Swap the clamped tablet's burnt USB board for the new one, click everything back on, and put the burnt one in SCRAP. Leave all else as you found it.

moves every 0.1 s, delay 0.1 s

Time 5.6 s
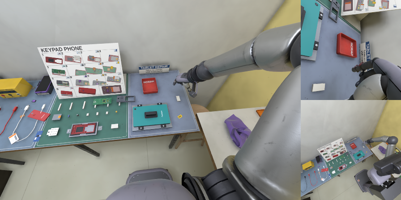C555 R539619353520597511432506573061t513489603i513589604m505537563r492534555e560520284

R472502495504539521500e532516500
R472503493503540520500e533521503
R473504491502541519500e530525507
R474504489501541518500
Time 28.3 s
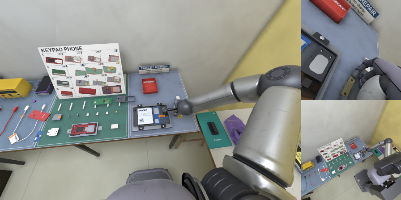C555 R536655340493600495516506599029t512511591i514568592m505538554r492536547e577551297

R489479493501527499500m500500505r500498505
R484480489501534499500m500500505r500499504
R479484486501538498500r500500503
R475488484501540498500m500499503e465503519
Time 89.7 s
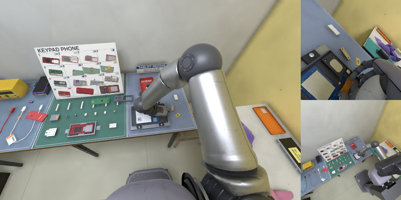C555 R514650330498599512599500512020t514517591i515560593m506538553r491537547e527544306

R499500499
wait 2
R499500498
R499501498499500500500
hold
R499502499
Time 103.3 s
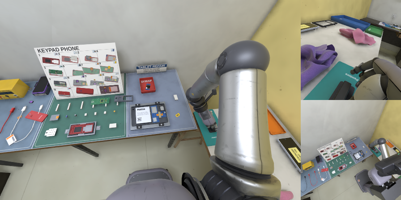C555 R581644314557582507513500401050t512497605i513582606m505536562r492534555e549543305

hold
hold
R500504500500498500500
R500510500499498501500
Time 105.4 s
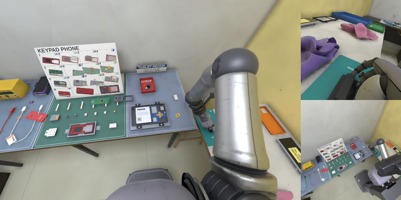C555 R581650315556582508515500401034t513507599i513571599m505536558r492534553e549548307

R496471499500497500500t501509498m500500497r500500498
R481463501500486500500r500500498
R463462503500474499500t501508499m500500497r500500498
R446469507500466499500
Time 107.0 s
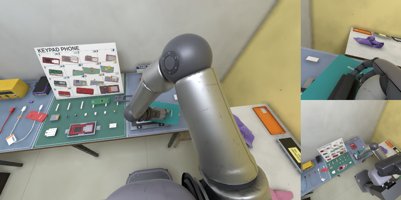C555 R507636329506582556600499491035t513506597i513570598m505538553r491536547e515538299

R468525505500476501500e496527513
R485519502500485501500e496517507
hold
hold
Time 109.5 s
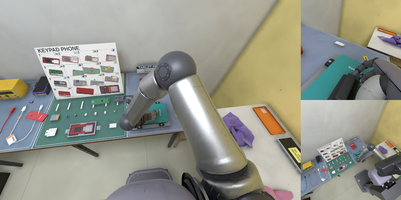C555 R498645331494582556599501510035t514507597i513571597m505538553r491536547e514547303

R499499500500499499500
hold
hold
R500499500500499500500
hold
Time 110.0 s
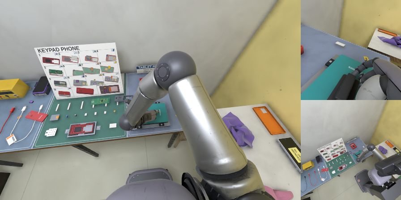C555 R498645331494582556599500511035t514507597i513571597m505538553r491536547e514547303

hold
hold
R499500499
R499501499500500499500
R499502499e501504502
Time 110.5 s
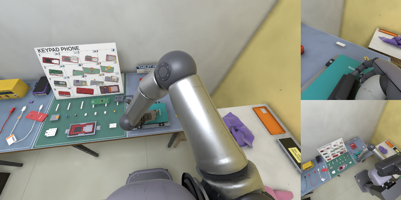C555 R498645331493582556599500512035t514507597i513571597m505538553r491536547e514547303

R500502499e504506504
hold
hold
hold
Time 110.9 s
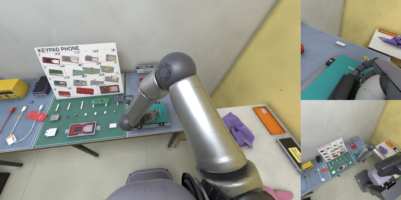C555 R498646331494583556599499512035t514507597i513571597m505538553r491536547e515548304

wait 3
R499500499
hold
hold
Rt500504500i501496499
Rt500499500i500499500
Rt500498502i500501502
Rt500498504i500502505
Rt500497506i500503506
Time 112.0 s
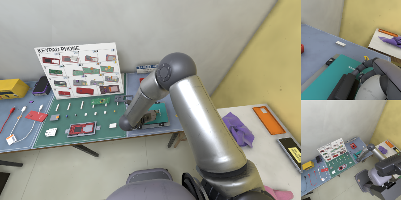C555 R498646331494583556599499512038t514505598i513573598m505538553r491536547e515549304

Rt500498504
Rt499497502i500503502m500499504r500499504
Rt499497500i500503501m500498506
Rt499497499i500503500m500498506r500500505
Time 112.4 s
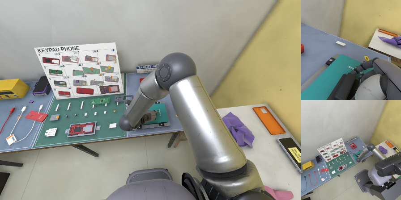C555 R498646331494583556599499512043t513502603i513577603m505537555r491535549e515549304

Rm500500505r500499505
R500496499m500501504
R500489499i500501500r501499503
R494484499496500500500
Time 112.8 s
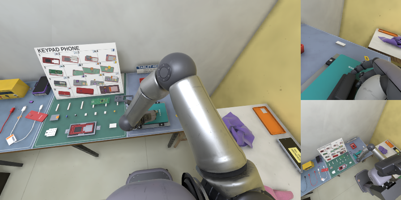C555 R498646331494583556599499512046t513500602i513579603m505537561r491534554e515548304

R485480499488500499500
R478483499482500498500
R477489499478500498500
R480496499478499498500
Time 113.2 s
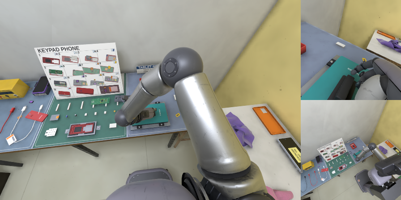C555 R493640330495589545599500512046t513500602i512580603m505537562r492534555e518545304

R483500500478499498500
R487503500482499498500
R492505500
R496507499
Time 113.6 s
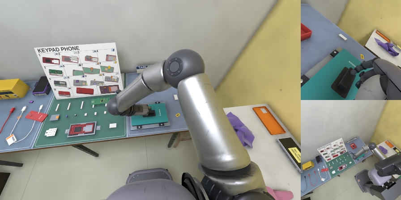C555 R488640330497597522599500513046t513500602i512580603m505537562r492534555e519549305

R499507499
R500507499
R500507499
R500509500
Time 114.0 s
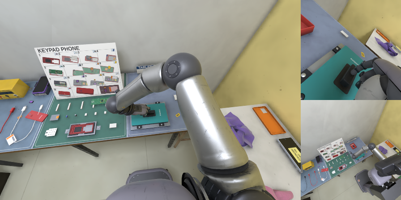C555 R488642330498598521599500513046t513500602i513580603m505537562r492534555e518550306

R500511500
R500512500
hold
Ri499498500
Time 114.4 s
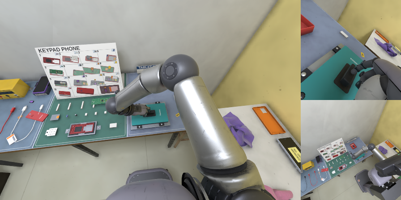C555 R488643330500598521599498513047t513500602i513581603m505537562r492534555e517551306

hold
hold
Ri498497501
Rt500498502i498499504
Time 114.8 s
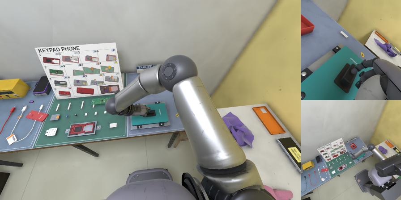C555 R488643330500598522599497513047t513500602i513581602m505537562r492534555e517551306

R501503500t500491501i498506502
R502496500i499507500
R506481501500499502500t500493500i499505499
R510463503503497500500i499502500
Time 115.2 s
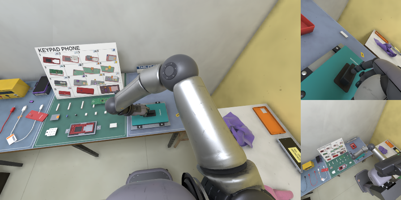C555 R488641329499598521599498513059t513490603i512587604m505537562r492534555e518550305

R522451504506495497500i500501501
R537451507507493494500i500502500
R552459511508492493500i501502500
R561467514508491492500
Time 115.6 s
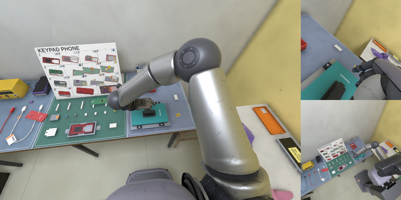C555 R498626332502596528598492520061t513489603i512589604m505537562r492534555e527537302

R566475515509491492500
R568480515508491492500
R569484515508492492500
R569488515508492492500
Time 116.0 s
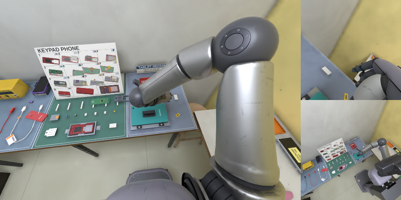C555 R518619337506593536594483528061t513489603i513588604m505537562r492534555e538530298

R570490515508492492500
R570492515509491492500
R570494515509491492500
R568496514509491492500
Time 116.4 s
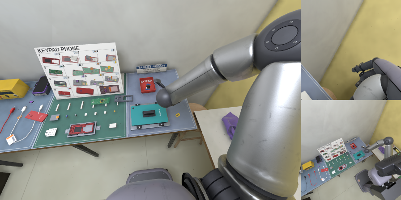C555 R544616344510588547589470536061t513489603i513588604m505537562r492534555e554524291

R559498512508492492500
R547499510507493493500
R528500506505495495500
hold
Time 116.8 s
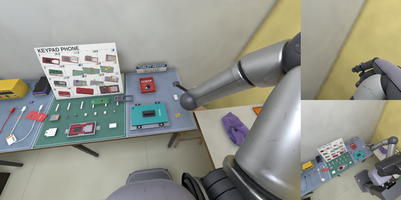C555 R562615347513583555583461540061t513489603i513588604m505537562r492534555e562525288

hold
hold
hold
hold
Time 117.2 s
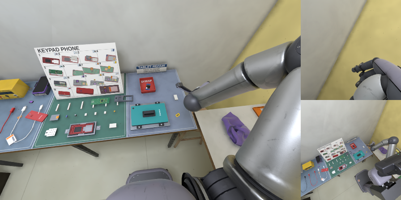C555 R563615348513582556582460540061t513489603i513588604m505537562r492534555e563525288

hold
R499499500
hold
hold
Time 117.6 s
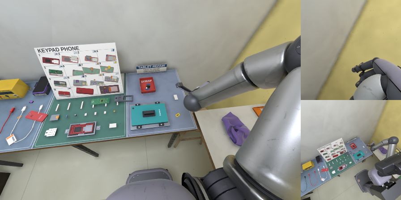C555 R563615348513582556582460540061t513489603i513588604m505537562r492534555e563525288

hold
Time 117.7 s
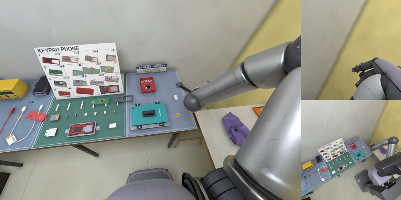C555 R563615348513582556582460540061t513489603i513588604m505537562r492534555e563525288

hold
hold
hold
hold
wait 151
done
